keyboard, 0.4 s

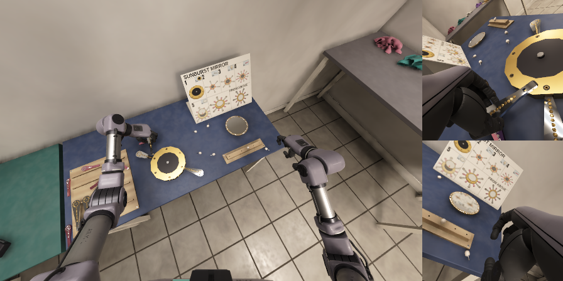R 350 653 250, -3 99 13, -25 -13 96, 19, tips 15 23 108, 23 70 110, 5 43 74, -11 40 66, -27 38 59. L -348 733 327, 0 100 0, -96 0 -28, 23, tips 15 -27 124, 22 -64 125, 5 -66 125, -12 -43 56, -28 -40 51. Base. Head 0 66. Camera 786, 0 91 41, 100 0 0

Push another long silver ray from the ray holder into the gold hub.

R> x1 L> x15 B 38 -15 -5.4
